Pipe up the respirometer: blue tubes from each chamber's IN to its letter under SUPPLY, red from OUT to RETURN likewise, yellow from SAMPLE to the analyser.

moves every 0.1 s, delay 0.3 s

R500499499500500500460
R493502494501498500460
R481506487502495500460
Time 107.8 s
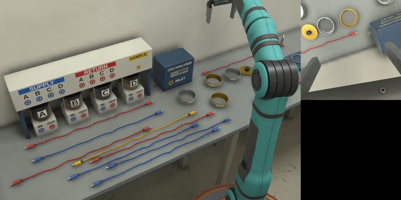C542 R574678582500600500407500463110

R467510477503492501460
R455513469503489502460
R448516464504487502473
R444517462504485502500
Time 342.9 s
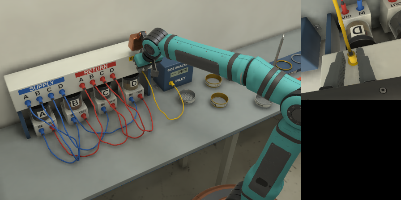C542 R490712534475586544413500451020

R530481446497500499500
R532481443497500498500
R531479444496500498500
R524471456496500498500
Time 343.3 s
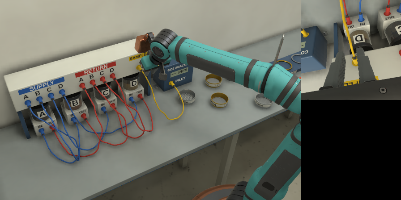C542 R497706520476587543413500451020

R516465471496500498500
R505466491496500498500
R498473504
R495484508
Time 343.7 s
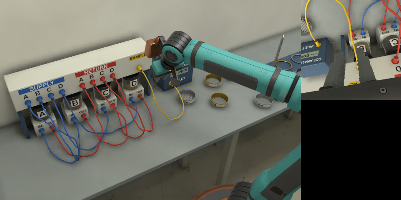C542 R508699502478589540413500451020

hold
hold
hold
hold
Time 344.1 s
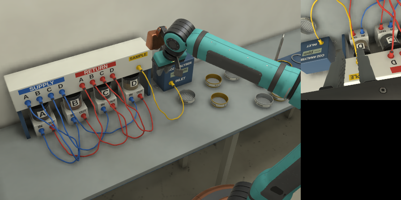C542 R508689501480591537413500451020

hold
hold
hold
hold
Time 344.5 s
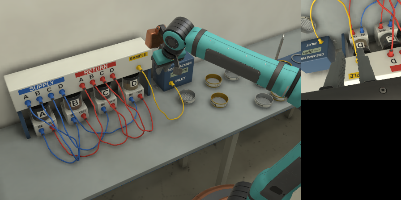C542 R508689501480591537413500451020

hold
hold
hold
hold
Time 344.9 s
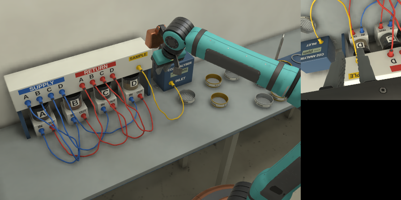C542 R508689501480591537413500451020

done
